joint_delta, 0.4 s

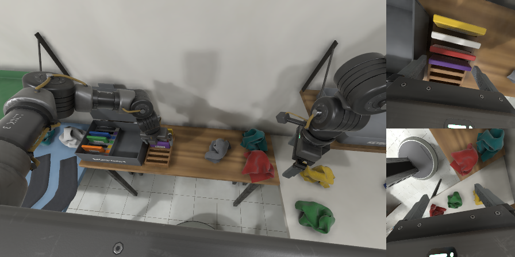R joints -58 146 41 137 -51 -1 112, 380 -270 302, 0 0 -100, 94 -34 0, 110. L joints 75 27 -111 90 -58 -20 151, 521 214 78, 14 0 -99, 0 -100 0, 110. Torso joints 893. Base. Head 6 54. Camera 122 7 778, 58 6 -81, 10 -99 0

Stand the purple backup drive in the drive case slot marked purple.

L502500501502497501502478
